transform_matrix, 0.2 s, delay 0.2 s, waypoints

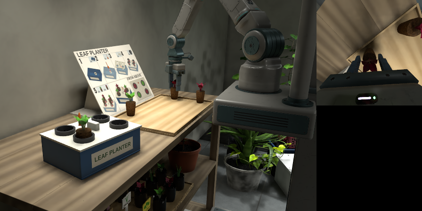R 482 -222 68, -1 0 -100, -82 57 1, 53. Base. Camera -67 1150 404, 40 -87 -28, -91 -42 1
matrix: -0.566 -0.824 -0.007 0.482 -0.824 0.566 0.002 -0.222 0.002 0.007 -1.000 0.068; gripper: 0.053
base: 0.000 0.000 0.000

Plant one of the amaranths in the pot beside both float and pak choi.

matrix: -0.560 -0.828 -0.004 0.482 -0.828 0.560 0.000 -0.222 0.002 0.004 -1.000 0.065; gripper: 0.047
